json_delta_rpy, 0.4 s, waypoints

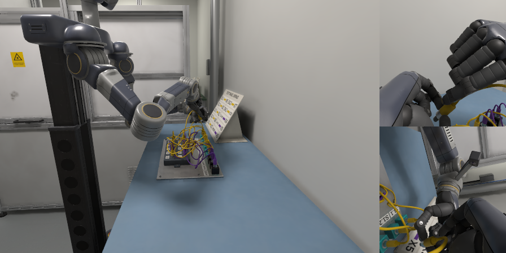R 481 82 189, 53 32 -79, -31 94 17, 12, tips 15 27 124, 15 66 126, 6 44 74, -10 40 66, -21 39 59. L 495 85 148, 2 -85 -52, -87 24 -43, 3, tips 19 -34 106, 19 -58 107, 6 -46 63, -10 -43 55, -22 -42 50. Base. Camera 384 -953 405, 5 96 -26, 100 -5 -1

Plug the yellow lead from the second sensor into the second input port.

{"right": {"position": {"x": 0.8, "y": 3.0, "z": -14.1}, "rotation": {"roll": 0.0, "pitch": -0.1, "yaw": 0.0}, "thumb": {"thumb_x": 0.1, "thumb_y": -0.5, "thumb_z": 0.0}, "index": {"index_x": -0.2, "index_y": 0.3, "index_z": 0.0}, "middle": {"middle_x": -0.1, "middle_y": 0.0, "middle_z": -0.9}, "ring": {"ring_x": 0.0, "ring_y": 0.1, "ring_z": 0.3}, "little": {"little_x": 0.2, "little_y": 0.0, "little_z": 0.0}}, "left": {"position": {"x": -0.2, "y": 0.0, "z": 0.2}, "grip": 0.00, "thumb": {"thumb_x": 0.9, "thumb_y": -6.2, "thumb_z": -2.6}, "index": {"index_x": 1.1, "index_y": 6.2, "index_z": -3.4}, "middle": {"middle_x": 0.0, "middle_y": 0.0, "middle_z": 0.1}, "ring": {"ring_x": -0.1, "ring_y": -0.1, "ring_z": -0.2}, "little": {"little_x": -0.2, "little_y": 0.0, "little_z": 0.3}}}
